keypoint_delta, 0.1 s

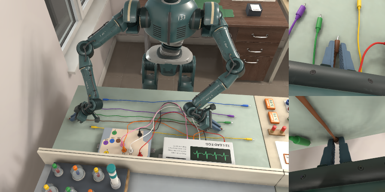R -456 1130 871, -76 64 8, -10 0 -99, 11. L 352 1130 781, 76 63 -12, -15 0 -99, 12. Base. Camera 1145, -3 74 67, 100 4 0

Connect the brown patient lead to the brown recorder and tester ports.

R500502501499500490501500511 L501502500500500511497500488 B500500500
